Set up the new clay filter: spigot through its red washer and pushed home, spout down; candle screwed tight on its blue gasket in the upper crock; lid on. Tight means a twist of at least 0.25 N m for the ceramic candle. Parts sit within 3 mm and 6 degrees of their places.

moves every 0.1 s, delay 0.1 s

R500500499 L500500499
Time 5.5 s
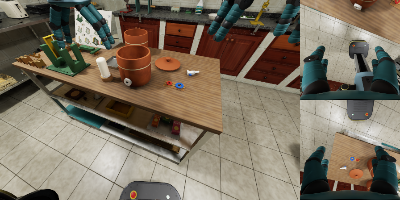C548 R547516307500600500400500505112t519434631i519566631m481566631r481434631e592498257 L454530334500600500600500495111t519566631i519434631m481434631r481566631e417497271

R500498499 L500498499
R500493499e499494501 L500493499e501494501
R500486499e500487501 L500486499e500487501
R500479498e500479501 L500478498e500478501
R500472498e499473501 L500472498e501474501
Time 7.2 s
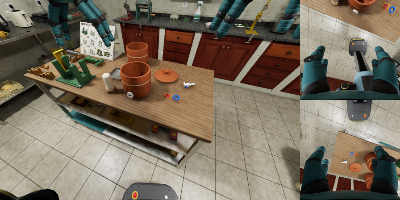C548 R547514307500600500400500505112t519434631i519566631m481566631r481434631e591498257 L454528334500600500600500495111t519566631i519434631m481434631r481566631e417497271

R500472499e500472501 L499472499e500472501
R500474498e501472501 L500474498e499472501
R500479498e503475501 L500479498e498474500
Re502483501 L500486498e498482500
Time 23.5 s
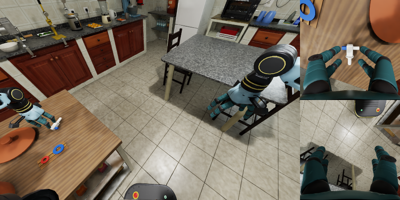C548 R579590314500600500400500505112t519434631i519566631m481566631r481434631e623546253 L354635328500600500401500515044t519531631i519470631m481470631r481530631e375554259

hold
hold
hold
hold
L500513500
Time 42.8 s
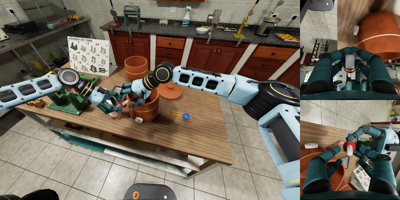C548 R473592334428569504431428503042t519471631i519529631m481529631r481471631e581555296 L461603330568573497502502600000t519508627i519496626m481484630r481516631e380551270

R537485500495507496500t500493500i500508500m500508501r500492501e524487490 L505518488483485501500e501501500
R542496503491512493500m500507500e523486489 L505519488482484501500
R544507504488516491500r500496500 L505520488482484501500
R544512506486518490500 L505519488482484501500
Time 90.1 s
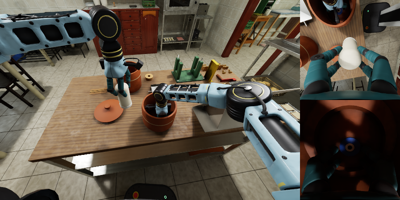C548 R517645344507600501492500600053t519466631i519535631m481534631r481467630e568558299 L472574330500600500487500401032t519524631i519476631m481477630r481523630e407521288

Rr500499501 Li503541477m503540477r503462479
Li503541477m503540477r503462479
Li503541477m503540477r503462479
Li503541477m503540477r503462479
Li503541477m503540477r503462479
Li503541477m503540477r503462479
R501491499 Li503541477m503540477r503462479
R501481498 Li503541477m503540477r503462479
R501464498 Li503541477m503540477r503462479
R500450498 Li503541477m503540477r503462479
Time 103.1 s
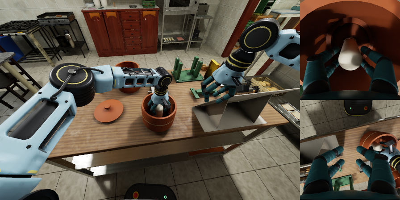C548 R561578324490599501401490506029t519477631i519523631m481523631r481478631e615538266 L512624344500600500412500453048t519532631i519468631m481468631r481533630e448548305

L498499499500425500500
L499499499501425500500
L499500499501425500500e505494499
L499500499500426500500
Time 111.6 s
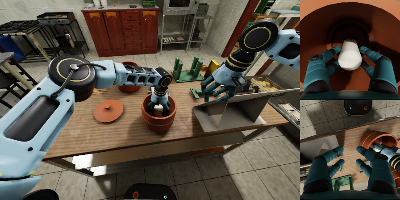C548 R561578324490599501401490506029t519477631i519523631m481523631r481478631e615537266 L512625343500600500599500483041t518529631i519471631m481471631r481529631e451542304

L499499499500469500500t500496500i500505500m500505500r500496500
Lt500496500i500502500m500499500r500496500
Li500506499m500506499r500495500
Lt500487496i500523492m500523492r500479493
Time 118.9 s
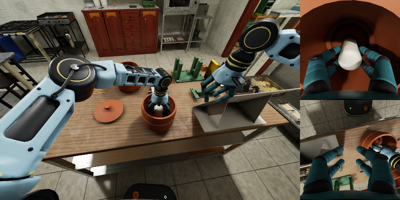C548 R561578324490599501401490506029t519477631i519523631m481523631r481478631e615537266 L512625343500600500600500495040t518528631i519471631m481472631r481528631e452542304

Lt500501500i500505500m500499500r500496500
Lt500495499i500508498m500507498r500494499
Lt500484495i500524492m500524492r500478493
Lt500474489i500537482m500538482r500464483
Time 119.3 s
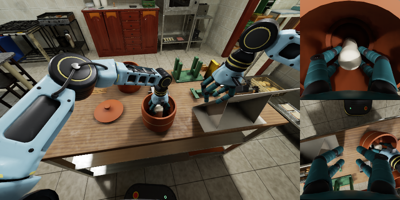C548 R561578324490599501401490506029t519477631i519523631m481523631r481478631e615537266 L512625343500600500598500520036t518526631i519474631m481473631r481526631e453541304

L499499499500512500500t500472487i500541478m500540479r500460479
L499499499500534500500t500473488
L498499499500555500500t500474489
L498499499500567500500m500539479e496510502
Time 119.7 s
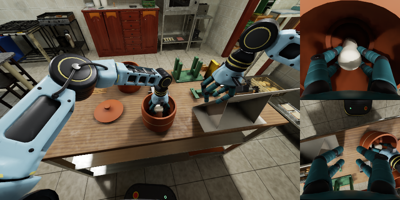C548 R561578324490599501401490506029t519477631i519523631m481523631r481478631e615537266 L512625343500600499600500508030t519523630i519476631m481476630r481523630e452542304

L498499499500572499500
L498499499500574499500e497508502
L499499499500574499500
L499499499500574499500
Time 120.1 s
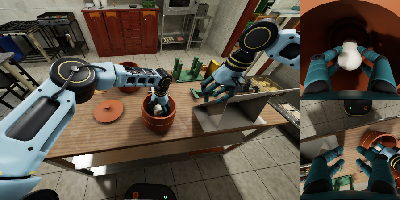C548 R561578324490599501401490506029t519477631i519523631m481523631r481478631e615537266 L512625343499600500578500437030t520523630i519476631m481476630r481523630e451544305

L499499499500574499500e497507501
L499499499500575500500
L499499499500575500500
L499499499499575500500e499507500
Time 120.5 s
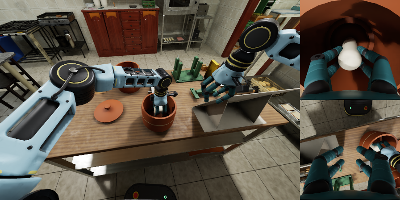C548 R561578324490599501401490506029t519477631i519523631m481523631r481478631e615537266 L512626343500600500507500400030t520523630i519476631m481476630r481524630e449546305

L499499499499575500500
L499499499499574500500e500505500
L499499499499574500500
L499499499499574500500
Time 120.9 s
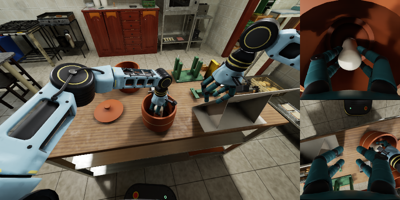C548 R561578324490599501401490506029t519477631i519523631m481523631r481478631e615537266 L512625343499600500431500427030t520523630i519476631m481476630r481524630e449548305

L499499499499575500500e500506500
L499499499499575500500
L499499499499575500500
L499499499500574500500e501504500
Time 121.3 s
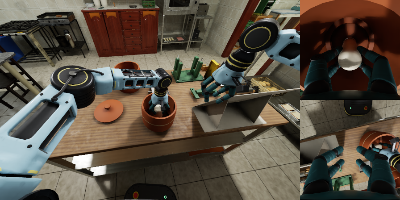C548 R561578324490599501401490506029t519477631i519523631m481523631r481477631e615537266 L512626343500600500400500501030t520523630i519476631m481476630r481524630e448550305

L499499499500574500500
L499499499500575500500
L499499499500575500500e502504500
L499499499500575500500
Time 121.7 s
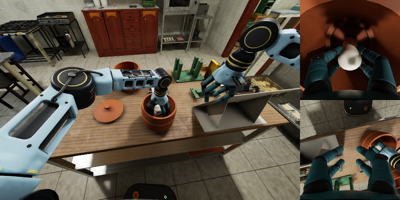C548 R561578324490599501401490506029t519477631i519523631m481523631r481478631e615537266 L512625343500600500432500574030t520523630i519476631m481476630r481523630e447551306

L499499499500574500500i501540478m501539480r501461479
L499499499500574500500e502503500
L499499499500574500500i501540478m501539480r501461479
L499499499501575500500i501540478m501539480r501461479
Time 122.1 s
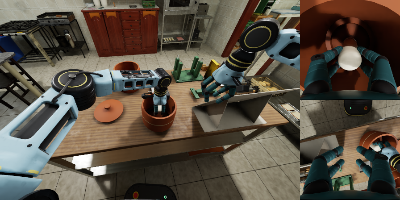C548 R561578324490599501401490506029t519477631i519523631m481523631r481478631e615537266 L512626343500600499508501600030t520523630i519476631m481476630r481523630e447553305

L499498499501563500500t499475490i501540478m501539480r501461479
L499498499500541500500i501540478m501539480r501461479
Li501540478m501539480r501461479
Li501540478m501539480r501461479
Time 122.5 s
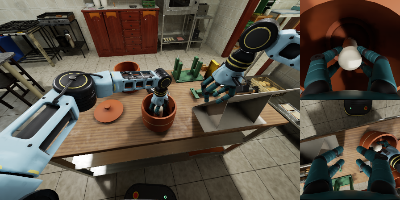C548 R561578324490599501401490506029t519477631i519523631m481523631r481478631e615537266 L512626343500600499571500570030t519523630i519476631m481476630r481523630e447554305

Li501540477m502539479r502461478
L499498499501500500500i502540477m502539479r502461478
Li502540477m502539479r502461478
Li502540478m502539480r502461479
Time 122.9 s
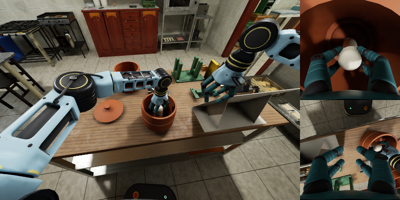C548 R561578324490599501401490506029t519477631i519523631m481523631r481478631e615537266 L512626343500600499575501566030t519523630i519476631m481476630r481523630e447554305

Lt499481493i501532485m501531487r501469486
L499498499500499500500t500493498i501512497m501511497r501489497
L499498499500498500500t500501500i500499500m500499500r500501500
L498499499500497500500t500503500i500497500m500497500r500503500
L498499499500493500500t500505500i500496500m500496500r500505500e502497500
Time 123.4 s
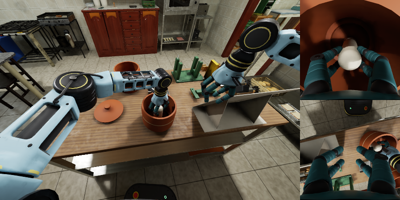C548 R561578324490599501401490506029t519477631i519523631m481523631r481478631e615537266 L512626343500600499575501567033t519524630i519475631m481474631r481525631e447554305

L498499499501475500500t500507500i500494500m500494500r500507500
L499499499501454500500t499506501i500494500m500494500r500507500
L499499498500437500500i500497500m500497500r500504500e503497501
L499499498500430500500
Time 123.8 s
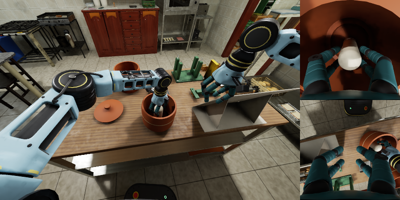C548 R561578324490599501401490506029t519477631i519523631m481523631r481478631e615537266 L512625344500600500558500581045t519531630i519469631m481469631r481531631e447553306

L499499498500427500500
L499500499500426500500e503498500
Re499503503 L499500499500426500500
L499500499500426500500
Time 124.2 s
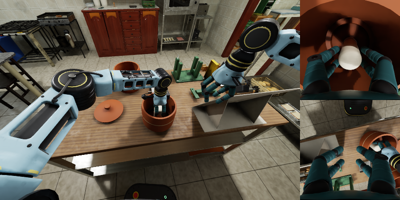C548 R561578324490599501401490506029t519477631i519523631m481523631r481478631e615537266 L512626343500600500483500599048t518532631i519468631m481468631r481532631e447552306

L499499499500426500500e503496499
L499499499500426500500
L499499499500426500500
L499499499500426500500e503496499
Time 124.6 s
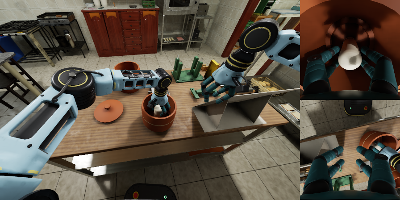C548 R561578324490599501401490506029t519477631i519523631m481523631r481478631e615538266 L512626343500600500417500555048t518532631i519468631m481468631r481532631e448551305

L499499499500426500500
L499499499500426500500
L498499499500426500500e504496500
L498499499500426500500
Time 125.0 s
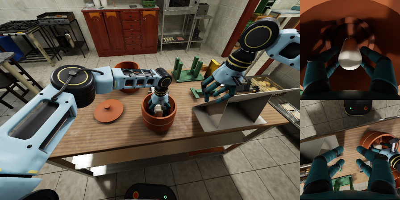C548 R561578324490599501401490506029t519477631i519523631m481523631r481478631e615537266 L512625344500600500403500477048t518532631i519468631m481468631r481532631e448549305

L498499499500426500500
L499500498500426500500e504494499
L499500498500426500500
L499499499501426500500
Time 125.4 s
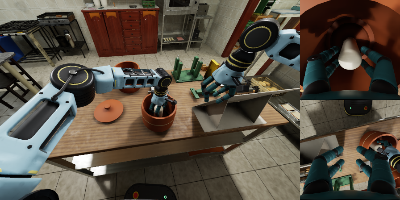C548 R561578324490599501401490506029t519477631i519523631m481523631r481477631e615538266 L512625343500600499450499413048t518532631i519468631m481468631r481532631e449548305

L499499499501426500500e503495499
L499499499501426500500
L499499499500426500500e507494499
L499499498500426500500
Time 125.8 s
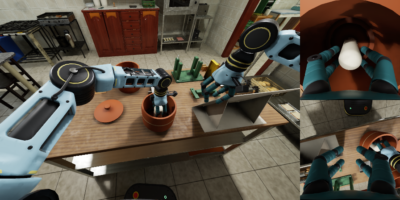C548 R561578324490599501401490506029t519477631i519523631m481523631r481478631e615538266 L512626344500600500530500404048t518532631i519468631m481468631r481532631e450546305

L499499499500426500500
L499499499500426500500t500495500i500505500m500505500r500495500e506493498
L499499499500426500500
L499499499501430501500t500495500i500505500
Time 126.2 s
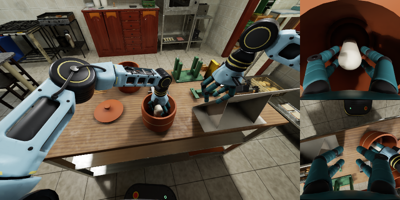C548 R561578324490599501401490506029t519477631i519523631m481523631r481478631e615538266 L512626343500600499590500456047t518532631i519469631m481468631r481532631e451544305

L499499498500449501500t500495500i500505500m500504500r500496500
L499499499500471500500t500495500i500505500m500504500r500496500
Lt500495500i500501500m500504500r500496500
Lt500499499i500501499m500500501r500500501
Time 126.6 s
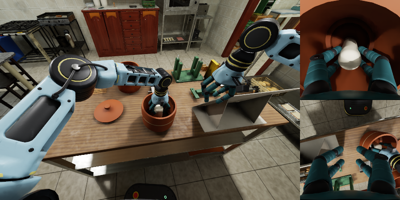C548 R561578324490599501401490506029t519477631i519523631m481523631r481477631e615538266 L512625343500600499599500517036t518526631i519474631m481473631r481527631e452542304

Lt500489497i500518495m500516496r500485496
Lt500479492i500533486m500532487r500469488
L498500498500511500500t500471487i500542477m500542477r500459478
L499499498501532500500t500475489i500538481m500537482r500464482
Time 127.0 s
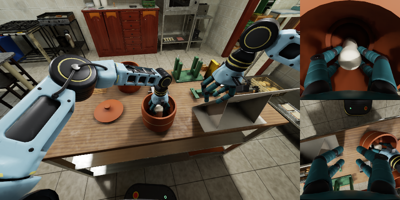C548 R561578324490599501401490506029t519477631i519523631m481523631r481478631e615538266 L512625343500600499598500520032t519524631i519476631m481475631r481525631e452542304

L499499499500551500500t500477490i500536482m500535483r500466483e500506501
L499499499500563500500t499480493i500531486m500530487r500470487
L499499499500568500500t499478491i500535483m500534484r500466484
L498499499500570499500t499475489i500539479m500538480r500463480e497508502
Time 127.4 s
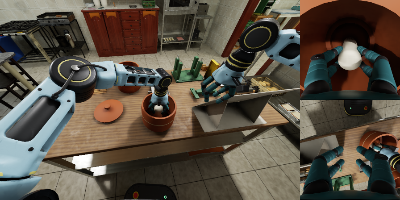C548 R561578324490599501401490506029t519477631i519523631m481523631r481478631e615538266 L512626343500600499599500486030t519523630i519476631m481476631r481524631e451543304

L498499499500570499500t499474489i500540478m500539479r500461479
L498499499500570499500
L498499499500570499500e497506501
L498499499500570500500
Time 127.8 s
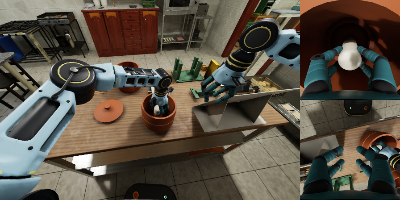C548 R561578324490599501401490506029t519477631i519523631m481523631r481478631e615538266 L512626343500600500553500415030t519523630i519476631m481476631r481524631e450546305

L499499499500570500500
L499499499499569500500e500507500
L499499499499569500500
L499499499499569500500
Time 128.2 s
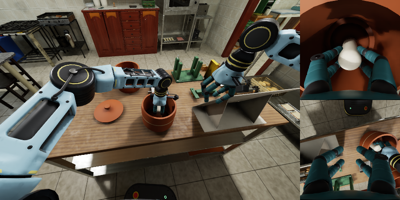C548 R561578324490599501401490506029t519477631i519523631m481523631r481478631e615538266 L512626343499600500479500402030t519523630i519476631m481476630r481524631e449548305

L499499499499570499500e498506500
L499499499499570499500
L499499500500570500500
L499499500500570500500e501505500
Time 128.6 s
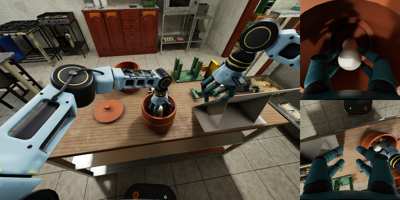C548 R561578324490599501401490506029t519477631i519523631m481523631r481478631e615538266 L512626343500600500417500444030t519523630i519476631m481476630r481524631e448549305

L499499499500570500500
L499499499499570500500
L499499499499570500500e502505500
L499499499500570500500
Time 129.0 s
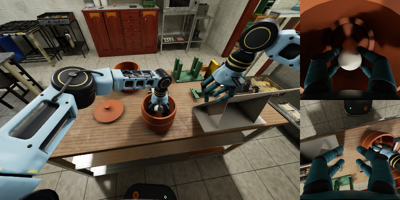C548 R561578324490599501401490506029t519477631i519523631m481523631r481477631e615538266 L512626343500600500402500518030t519523630i519476631m481476630r481524631e448551306

L499499499500570500500
L499499499500570500500e502504501
L499499499500558500500
L499499499500538500500
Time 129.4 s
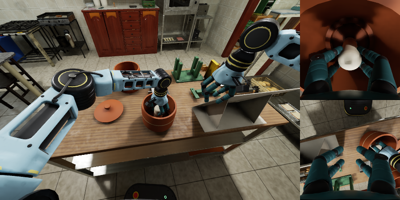C548 R561578324490599501401490506029t519477631i519523631m481523631r481477631e615538266 L512626343500600500442500582030t519523630i519476631m481476630r481524631e447552306

Lt499476490i501537481m501536481r501464481
Li501539480m501538480r501463480
Lt499474489i501540478m501539479r501461478
Li501540478m501539479r501461478
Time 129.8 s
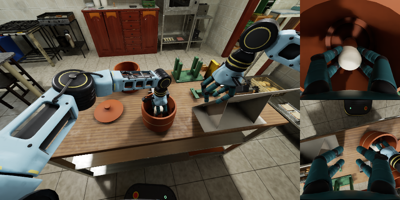C548 R561578324490599501401490506029t519477631i519523631m481523631r481478631e615538266 L512626343500600500471500596030t519523630i519476631m481476630r481524631e447553306

L499499499500502501500i501540478m501539479r501461478
L499499499500507500500
L499499499500512500500
L499499499500512500500
hold
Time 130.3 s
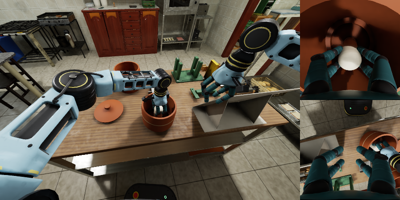C548 R561578324490599501401490506029t519477631i519523631m481523631r481478631e615538266 L512626343500600499475501597030t519523630i519476631m481476630r481524630e447553306

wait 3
Lt499481493i501532486m501531486r501469486
Lt500493498i500512497m500511497r500489497
Lt500501500i500499500m500499500r500501500
Lt500503500i500497500m500497500r500503500
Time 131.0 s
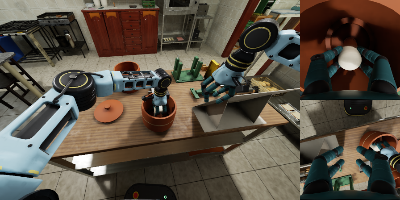C548 R561578324490599501401490506029t519477631i519523631m481523631r481478631e615538266 L512626343500600499481501598031t520523630i519476631m481476630r481524631e447553306

Lt500505500i500496500m500495500r500505500
Lt499509500i500493500m500492500r500508500
Lt499509500i500493499m500492500
Lt499505501i500496500m500496500r500504500
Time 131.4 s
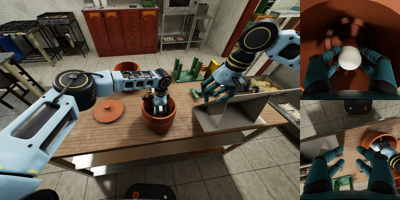C548 R561578324490599501401490506029t519477631i519523631m481523631r481478631e615538266 L512626344500600499482501598041t520528630i519471631m481471631r481529631e447553306

L499497499
L499490499
L499478499t500499500
L499461499e498478499
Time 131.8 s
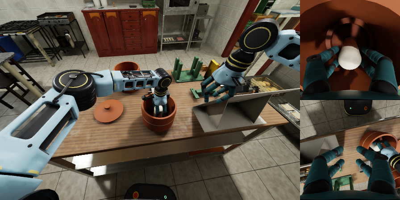C548 R561578324490599501401490506029t519477631i519523631m481523631r481478631e615538266 L512625343500600499483501598050t519534631i519467631m481466631r481533631e447553306

R498500499 L498448499500498500500t500494500i500506500m500506500r500494500
R492505503 L494451498500492500500t500497500i500505500m500504500r500496500
R485511508 L490461498500485499500t500488497i500519496m500519496r500481496
R474520515 L486476499499479498500t500495500i500505500m500505500r500495500
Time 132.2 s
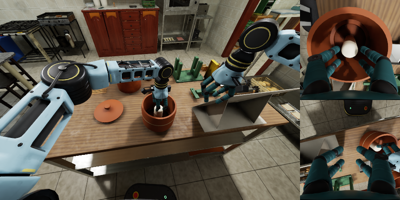C548 R560579324490599501401490506029t519477631i519523631m481523631r481477631e615538267 L511612344500600500480500598043t519530631i519470631m481470631r481530631e445545305

R465527521 L483486500499476498500t500496501i500504501m500504501r500496501
R460532525 L483492500499475498500t500495500i500508499m500507499r500492499
R458534526e470504534 L483494500499475499500t500483494i500525490m500524491r500476491
R457535526 L484494499499475499500t500499500i500498500m500499501r500502501
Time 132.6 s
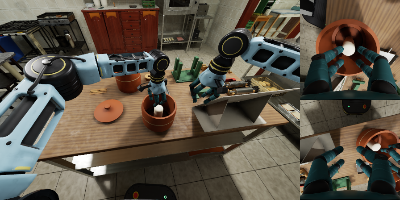C548 R551586331490600500401490506029t519477631i519523631m481523631r481477631e609538275 L507606344502600500457501590028t519523631i519479631m481478630r481522630e440542305

R458534525 L484494499499475498500t500505501e484494498
R463529522 L484494499499475498500e485494498
R470523517 L483494500499475498500t500504501e486494498
R481514510 L483494499498475498500i500497501
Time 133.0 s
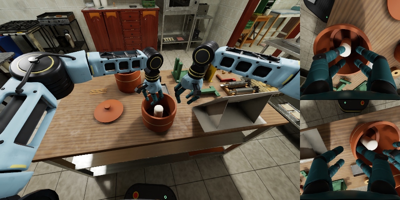C548 R539597339490600500401490506029t519477631i519523631m481523631r481477631e599541285 L502604344504600500434503575026t519522630i519480630m481480631r481520631e435540304

R490507505 L484494499498475499500m500499500r500501500
L484494499498475499500
L485494499498475499500
L484494499498474498500
